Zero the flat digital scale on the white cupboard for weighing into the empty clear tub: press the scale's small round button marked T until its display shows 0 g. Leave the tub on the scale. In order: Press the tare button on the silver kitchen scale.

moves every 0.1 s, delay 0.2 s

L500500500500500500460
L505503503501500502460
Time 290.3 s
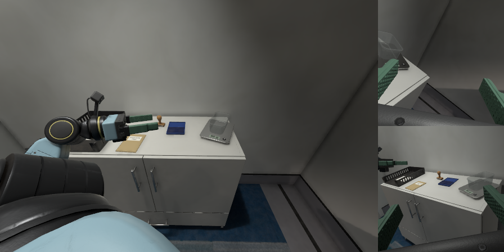C532 R582545275440507580579491560110e610581168 L473555338592507538538473412110e396590259

L513507508502501506460
L523512514504502511460
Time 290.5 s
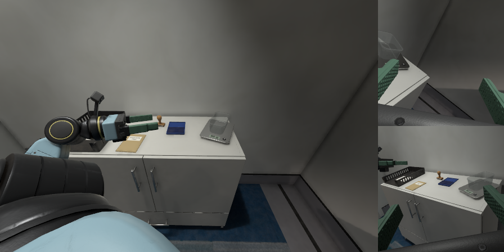C532 R582545275440507580579491560110e610581168 L473555339592508538539474411095e395589260

L531516519505502515460
L534519521506502516460
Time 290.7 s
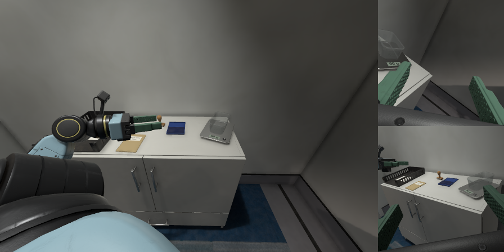C532 R582545275440507580579491560110e610581168 L478557342592514537539480410066e393586267

L534519521506502517460e494474553
L529517519506501515463e503485547
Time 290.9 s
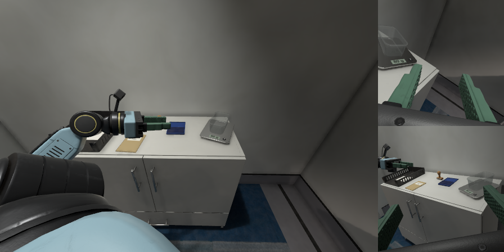C532 R582545275440507580579491560110e610581168 L486562346590523536539488409037e390580277

L522512515505501511500e507492536
L517510511503501509500e514506528
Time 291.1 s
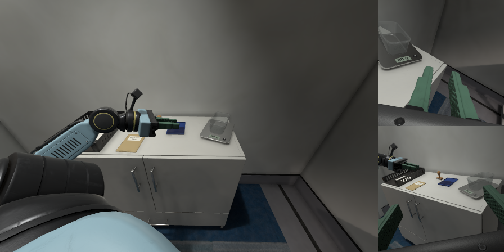C532 R582545275440507580579491560110e610581168 L492565350588532536539497408008e390577288

L515509510503500508500e525523524
L519511513504500509500e534529527
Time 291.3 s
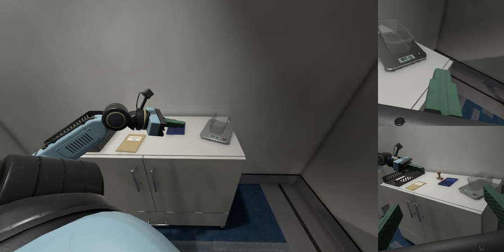C532 R582545275440507580579491560110e610581168 L496568353586537536538502407000e393577295

L525515517504501513500e539523535
L530517520505502516500e540511541
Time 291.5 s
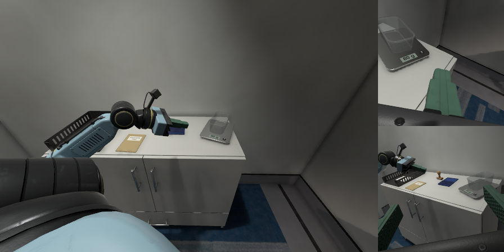C532 R582545275440507580580491560110e610581168 L500570355583542537537507407000e400584300

L532518521506502516500e537502539
L532519522506502516500e540502535
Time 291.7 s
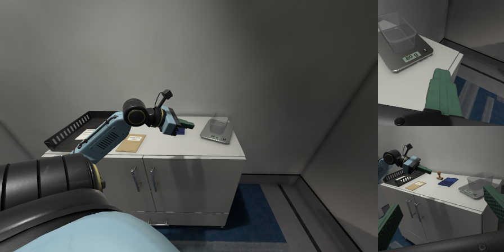C532 R582545275440507580579491560110e610581168 L507574360578550537534515407000e409586309

L532520523506502517500e548507530
L532520522507502517500e555513523
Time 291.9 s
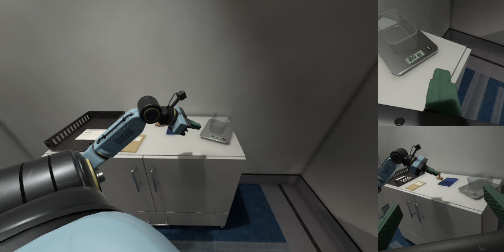C532 R582545275440507580579491560110e610581168 L516579366570560539529525408000e418587317

L532520522507502517500e559515516
L532521521506502517500e561514510
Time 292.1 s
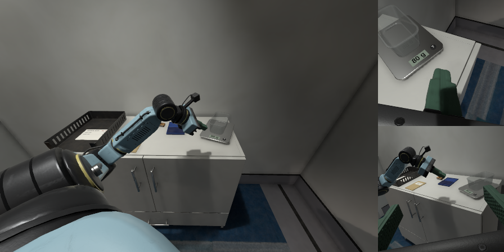C532 R582545275440507580580491560110e610581168 L521583370565565540526531409000e429589322

L532521521506502516500e553505509
L532522521506503516500
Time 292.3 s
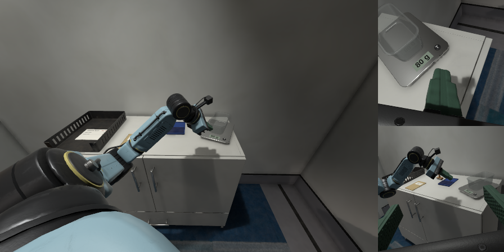C532 R582545275440507580580491560110e610581168 L530588376554572543518540410000e443592325

L530523522506503516500
L526523520506502515500
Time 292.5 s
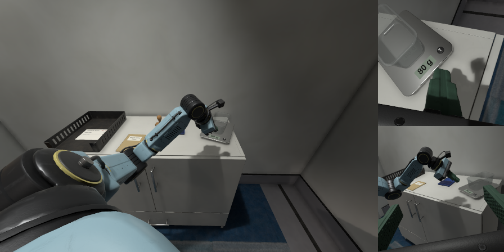C532 R582545275440507580580491560110e610581168 L535592379548576545512545411000e452591327

L519520515505501512500
L510513510503501507500
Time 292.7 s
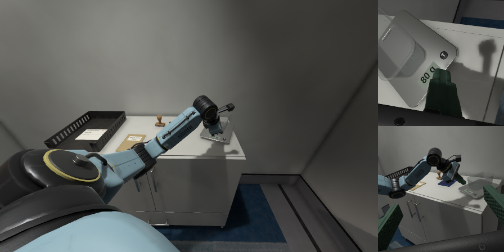C532 R582545275440507580580491560110e610581168 L542598385538579548504551414000e460589329

L504507504
hold
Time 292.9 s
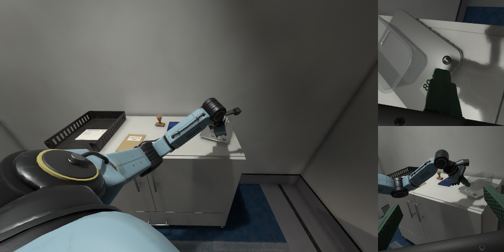C532 R582545275440507580579491560110e610581168 L544600386534580549501552415000e463588330

L500500500500500500500
hold
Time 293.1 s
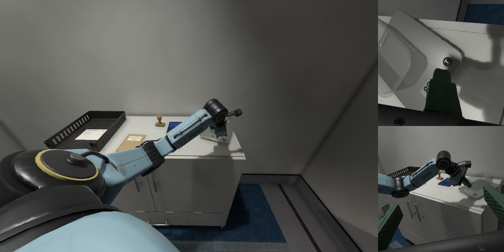C532 R582545275440507580579491560110e610581168 L544601386535580549501552415000e464588330

hold
L505508506
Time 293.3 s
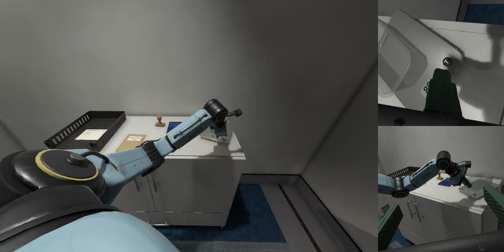C532 R582545275440507580579491560110e610581168 L544600386534580549501552415000e464588330

L511515512
L514519514
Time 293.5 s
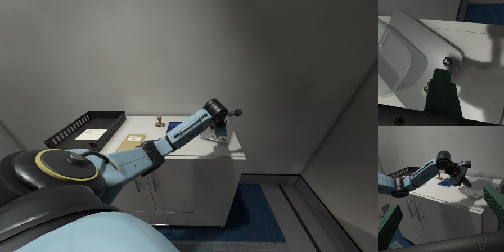C532 R582545275440507580579491560110e610581168 L546603388534580549501552415000e465588330

L513520513
L508519510
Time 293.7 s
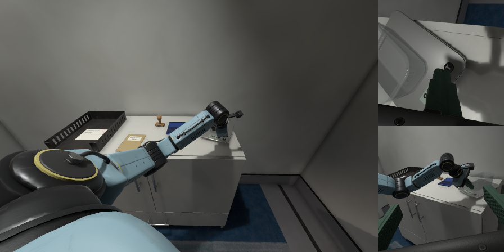C532 R582545275440507580579491560110e610581168 L548606391534580549501552415000e468588329

L504516505
L502514502
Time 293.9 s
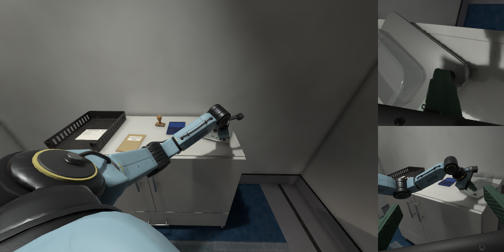C532 R582545275440507580579491560110e610581168 L550611393534580549501552415000e470588329

L501511500e498501500
L500507500
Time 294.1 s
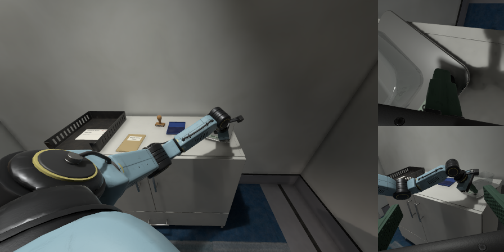C532 R582545275440507580579491560110e610581168 L550614393535580549501552415000e470589328

L499504500499500500500
hold
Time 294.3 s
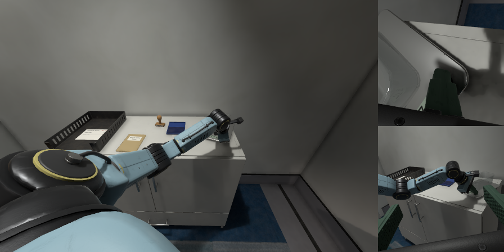C532 R582545275440507580579491560110e610581168 L551614394535580550501553415000e470589329

hold
L499495500
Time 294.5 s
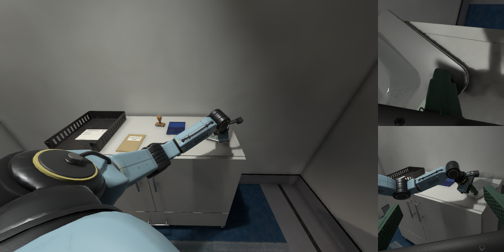C532 R582545275440507580579491560110e610581168 L550614394535580549501552415000e469589329

L499486499
L497477496
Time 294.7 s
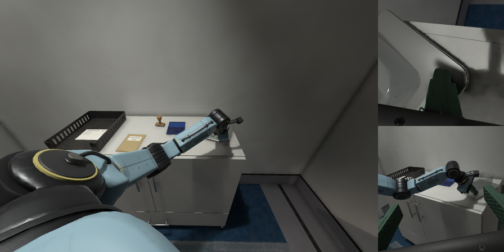C532 R582545275440507580579491560110e610581168 L550612393535580549501552414000e469589329

L495471493
L492467489
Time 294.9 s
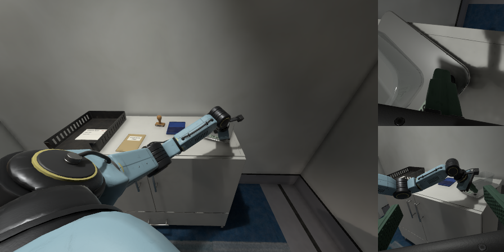C532 R582545275440507580579491560110e610581168 L550608393535580549501552414000e469588330

L490466486500500500540
L489467484500500500540e492493506
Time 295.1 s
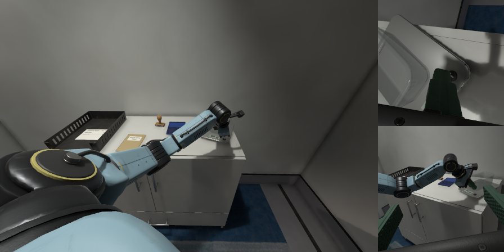C532 R582545275440507580579491560110e610581168 L548599390535580549501552415000e468586331

L488468484500500500540e492492507
L489472485500500500540
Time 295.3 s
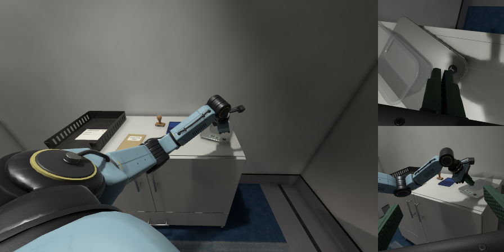C532 R582545275440507580579491560110e610581168 L545592386535580549501552415025e467585332

L491479488499500500540
L496489493499500501540
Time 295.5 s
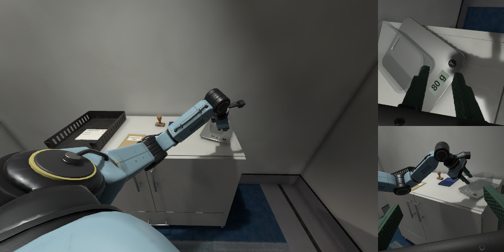C532 R582545275440507580579491560110e610581168 L543587384535580549501552415046e465584333

L499497498500500501540
L500500500500500500535
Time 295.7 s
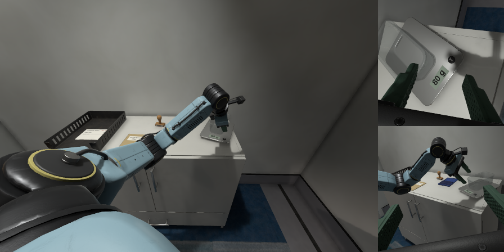C532 R582545275440507580579491560110e610581168 L542584382535580549501552414075e465583334

hold
hold
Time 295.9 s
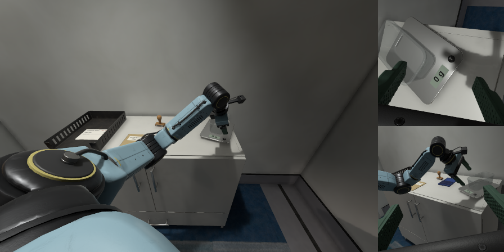C532 R582545275440507580579491560110e610581168 L542584382535580549501552414104e465583333

hold
hold
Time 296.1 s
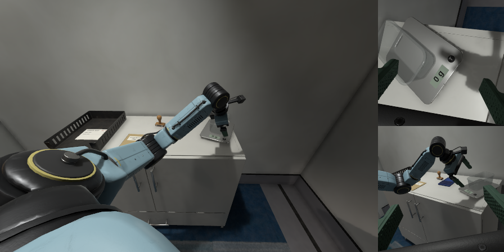C532 R582545275440507580579491560110e610581168 L542584382535580549501552414110e465583334

hold
hold
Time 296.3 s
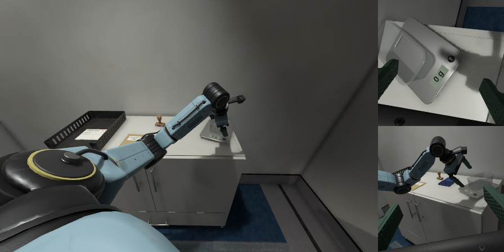C532 R582545275440507580579491560110e610581168 L542584382535580549501552414110e465583333

hold
hold
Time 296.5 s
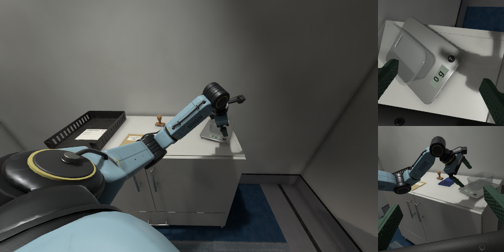C532 R582545275440507580579491560110e610581168 L542584382535580549501552414110e465583333

hold
hold
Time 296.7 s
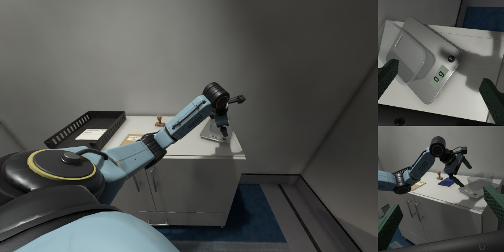C532 R582545275440507580579491560110e610581168 L542584382535580549501552414110e465583333

done
